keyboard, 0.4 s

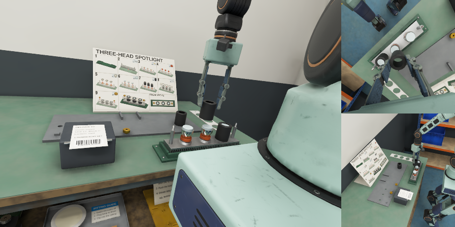R 149 123 533, 0 100 0, -100 0 2, 46. Base. Camera 291, 5 33 94, 99 -15 0

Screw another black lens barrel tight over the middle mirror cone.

> d6 f6 s16 q12 x8
